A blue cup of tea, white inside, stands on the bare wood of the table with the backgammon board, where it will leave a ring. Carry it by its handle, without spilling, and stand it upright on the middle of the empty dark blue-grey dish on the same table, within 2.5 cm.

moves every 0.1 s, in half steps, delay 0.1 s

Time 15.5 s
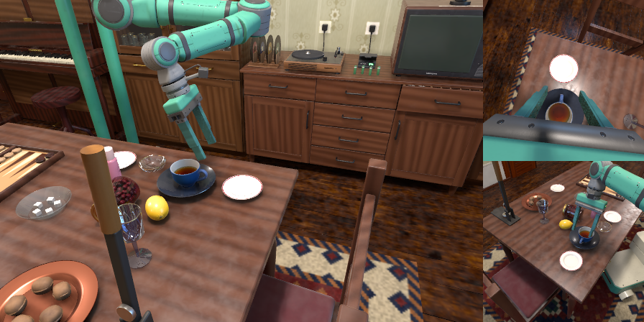C533 R472613449533594492477500403080e508539530

done
